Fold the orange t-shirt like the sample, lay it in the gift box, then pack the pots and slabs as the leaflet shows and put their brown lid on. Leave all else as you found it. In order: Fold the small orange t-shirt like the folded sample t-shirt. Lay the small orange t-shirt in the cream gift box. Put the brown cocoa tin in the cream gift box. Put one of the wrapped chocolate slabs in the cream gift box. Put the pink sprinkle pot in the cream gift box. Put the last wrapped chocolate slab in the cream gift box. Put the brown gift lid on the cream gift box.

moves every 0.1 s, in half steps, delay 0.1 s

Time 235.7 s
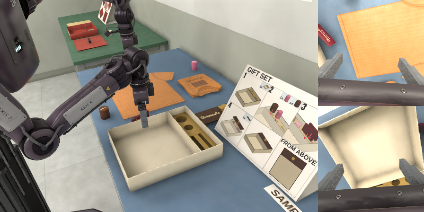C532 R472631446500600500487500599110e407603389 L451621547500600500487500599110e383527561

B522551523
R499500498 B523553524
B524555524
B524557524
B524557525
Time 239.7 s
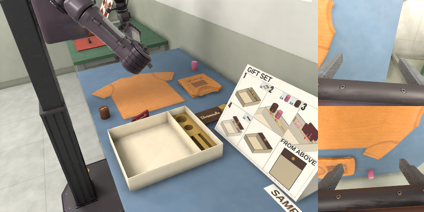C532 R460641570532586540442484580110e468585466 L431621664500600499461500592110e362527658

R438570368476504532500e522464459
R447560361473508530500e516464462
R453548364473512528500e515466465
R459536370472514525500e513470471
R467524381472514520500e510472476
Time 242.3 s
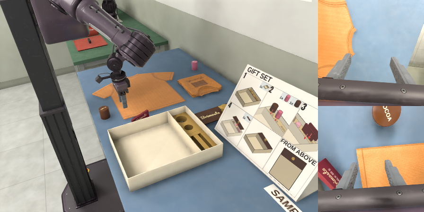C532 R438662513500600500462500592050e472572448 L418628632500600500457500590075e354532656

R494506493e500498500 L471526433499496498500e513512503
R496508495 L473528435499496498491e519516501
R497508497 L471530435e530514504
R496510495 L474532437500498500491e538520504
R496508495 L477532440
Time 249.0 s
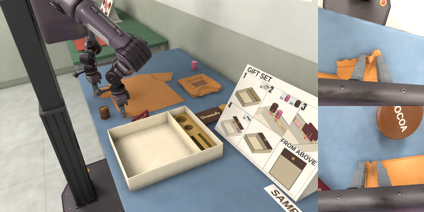C532 R436677511501600500463500593020e469575447 L391677569500600499447500585020e380576644

R498504499500500500495 L499504502502500499495
hold
L498506501
L498506501500500500500
R499504498501500502496 L497504503500500500496
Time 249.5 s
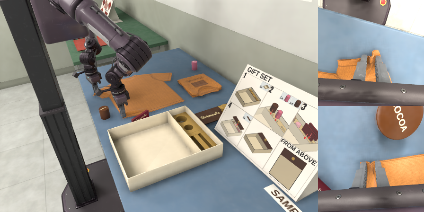C532 R436677511501600500463500593015e469575448 L391677569500600500447500585015e380576644

hold
hold
hold
R500504500500500500497 L499506502500500500497
hold
R498506501
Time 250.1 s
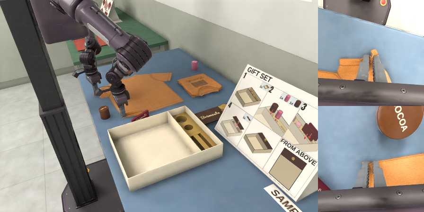C532 R436677511500600500462500593008e469575447 L391677569500600499447501585008e380576644

hold
R499504498500500500497 L499506502502498499497
hold
L497506503501500502503
hold
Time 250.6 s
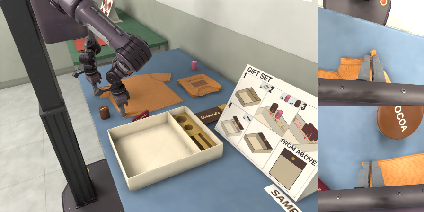C532 R436677511500600501462500593004e469575447 L391677569500600499446501584004e380576644

L497506503502500499495
hold
hold
hold
hold
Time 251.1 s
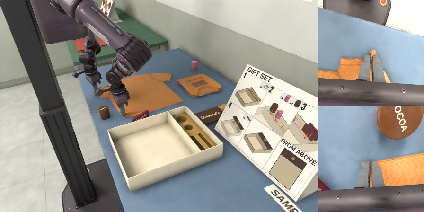C532 R436677511500600501462500593004e469575447 L391677569501600499446501584004e380576644

hold
hold
hold
hold
hold
hold
hold
hold
hold
hold
hold
hold
hold
hold
hold
R498506499
hold
R499504498
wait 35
R501496502495500505500 L503488503498500507500
R504486501493500512500 L510470506497500513500
R507480502494500514500 L515462508497500513500
R507480502494500514500 L515464508496500514500
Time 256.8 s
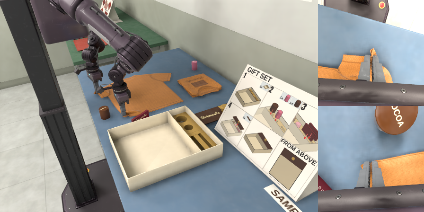C532 R437674511493600497462500593004e470575449 L393672571494600497446499584004e379576644

R507482502494500514500 L517466510496500514500
R507482504494500514500 L519468509495500512500
R509482504494500514500 L521470509495500512500
R510484506494500514500 L524470510496500514500
R510484506494498514500 L527470513497500513500
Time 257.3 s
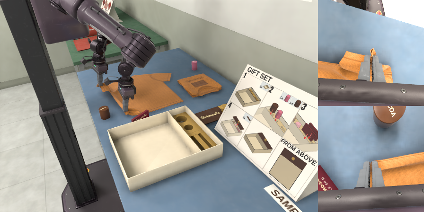C532 R440670513480598491462500593004e473574453 L399663573482598492447497584004e384574644

R512484505496500514500 L527472513497500511500e532486503
R513486503493500512500 L528476511495500512500e537478506
R512488505493500512500e518488526 L529478513495500512500e541472505
R512488507494500514500e520484528 L531480514495500512500e543470505
R514490506494500514500e518486526 L533482514493500512500e542470503
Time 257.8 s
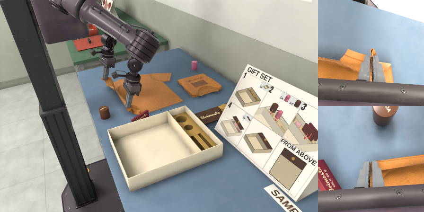C532 R443666514469594487462500593004e475573457 L407657577472595489447494585004e392569645

R514490506496500514500e516490527 L533484516496500514500e542470501
R514492504496500514500e516490529 L533486516495500512500e541472497
R514494506494500514500e515490531 L533490514495502512500e540472495
R514494506494500514500e514492536 L533492516495500512500e542472493
R514496506494498514500e512492536 L533496516495500512500e542474488
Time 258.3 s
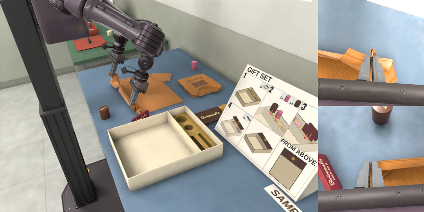C532 R448664516456588482462500593004e480569464 L417653581461591484448492585004e403561646

R516498506493500512500e510492537 L535498515495500512500e544476486
R514500506495500512500e509494539 L535500515495500512500e545478481
R514500506496500514500e507496542 L533504516495500512500e545480477
R514502506494500514500e507496546 L533508516495500512500e546484472
R514504506494500514500e505498548 L533510516495500512500e549486466
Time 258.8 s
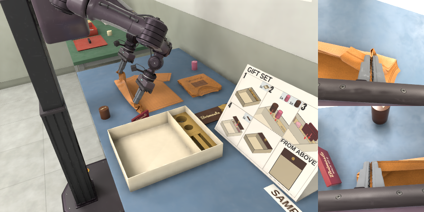C532 R452664518445580477462500593004e483567473 L427653586450584480449490585004e414555642

R514506506496500514500e502500551 L532512516497500511500e549488461
R514504506495500512500e499500550 L529514515496500509500e547492460
R507502502 L517510508498500507500
hold
hold
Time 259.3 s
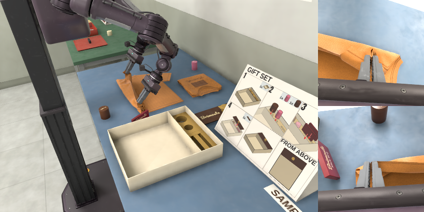C532 R456665520437573474462500593004e483567484 L434657589443579477450489586004e425552633

L496498499
hold
hold
R500500500499500502500 L500500500
R504502499498500507500 L509500502499502502500
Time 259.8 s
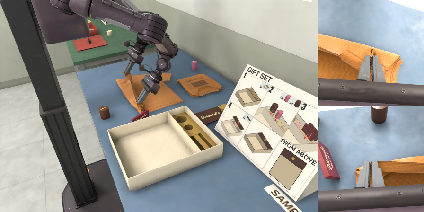C532 R456665520437573474462500593004e483567484 L434657589443579477450489586004e425552633

R508502500496500509500e495498543 L518502505495502505500
R511504501e498496544 L521508509
R512506505e498498536 L522516511499500502500
R509510502500500500500e496500530 L519520509
R507510502e494500531 L519520507
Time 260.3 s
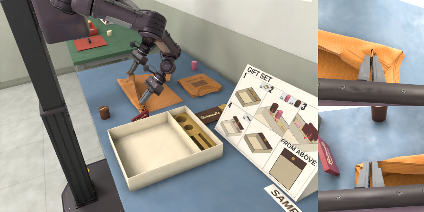C532 R459667521433569473462500593004e482567492 L440660591441576475450489586004e430555626

R507510502e494500531 L515520508
R505510503e494502529 L515522508
R505510503e494504529 L514524506
R504510501e492506529 L514524506
R504512501e490504530 L512524505
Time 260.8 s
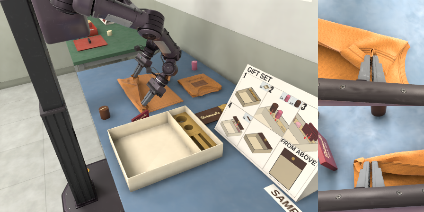C532 R461670522433569473462500593004e481567497 L445666593440576475450490586004e433558619

R504512499e490508530 L510524506
R504512499e489508528 L507526504
R500512500e489506526 L505524505
Re493506519 L502514501
R499500498
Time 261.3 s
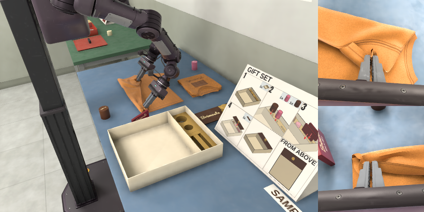C532 R462674522433569473462500593004e479568502 L448673595441577475450490586004e435565608

hold
hold
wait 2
L494496500
hold
L494496500
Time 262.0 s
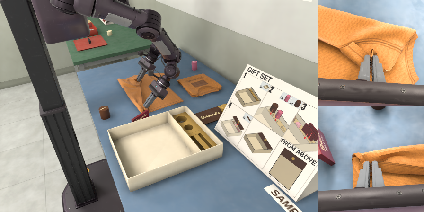C532 R463674522433569473462500593004e479568502 L448673595441577475451490586004e435566607

hold
hold
hold
R497500497500500500513 L494498500500500500513
hold
R496498499
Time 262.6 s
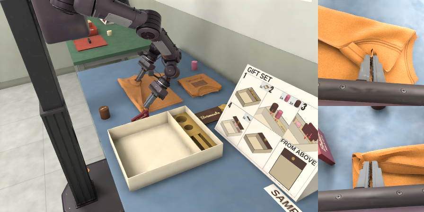C532 R463674522433569473463500593004e479568502 L448673595441577475450490586004e435565608

hold
hold
hold
hold
hold
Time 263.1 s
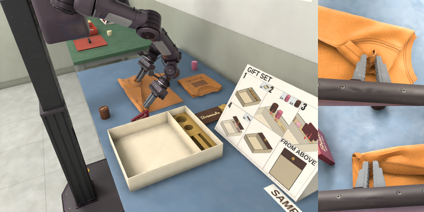C532 R463674522433569473462500593014e479568502 L448673595441577475450490586017e435565608

hold
hold
R497498497500500500513 L495496497500500500513
hold
hold
L496498499
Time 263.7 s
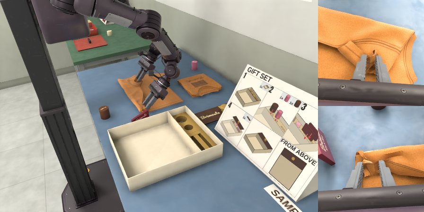C532 R463674522433569473462500593030e479568502 L448673595441577475451489586017e435565608

hold
hold
hold
hold
hold
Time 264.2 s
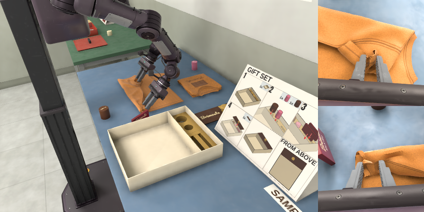C532 R463674522433569473462500593030e479568502 L448673595441577475451490586030e435565608

hold
R496498499500500500513 L496496499500500500513
hold
hold
hold
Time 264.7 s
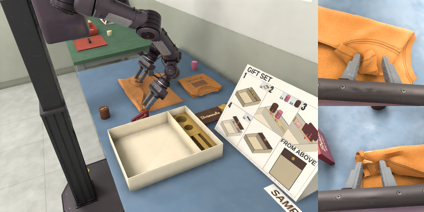C532 R463674522433569473462500593040e479568503 L448673595441576475451490586043e435565608

hold
hold
R500496500500500500513 L498494499502500499513
R504490501501500498500 L501490502
R512482505 L507484504501500498500
R521474507501498496500 L512476505
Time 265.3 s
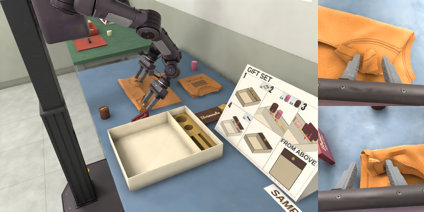C532 R463673523434570473462500593056e479567502 L449672595441577476451489586043e435565608

R526472509502498493500e513466503 L517472508503500495500
R526474509505500488500e524460489 L522472511504502493500
R526474509506500486500 L522474511504504491500
R526476509508500483500 L522474511504504486500
R526476509507500481500 L521476509504504484500
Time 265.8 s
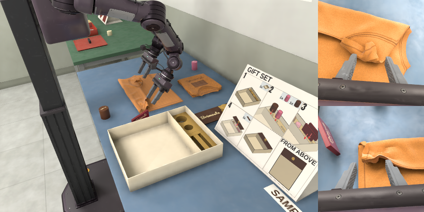C532 R471667526440576475461500592056e484559499 L455666598445581479451490587056e436559612

R524476510507500481500 L522476511504504484500
R524478512508500483500 L524478510504504484500
R524480510508500483500 L524480510504504484500
R523484508507500481500 L521482509504504484500
R523484508507500481500 L521482509504504484500
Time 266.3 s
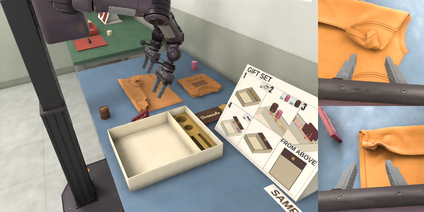C532 R479660529455587481461500592056e489550488 L463660601458589484454494588056e433550623

R519486507508500483500 L519486509504504484500
R517488508510500483500 L519486509504504484500
R514490506508500483500 L517488508504504484500
R512494505506500484500 L514492506503504487500
R509496504505500488500 L512494505503504489500
